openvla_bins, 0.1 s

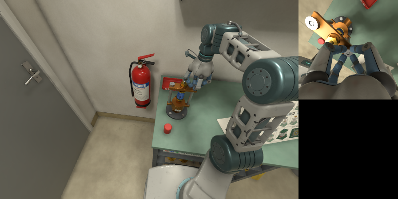R 236 -74 697, 0 63 77, 99 12 -10, 19, tips 0 -19 157, 19 0 156, 0 20 157, -19 0 157. Base. Camera 1559, 0 -63 -78

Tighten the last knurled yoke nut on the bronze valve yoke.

128 128 128 128 157 163 7 128 128 128 128 128 128 128 128 128 128 128 128 128 128 128
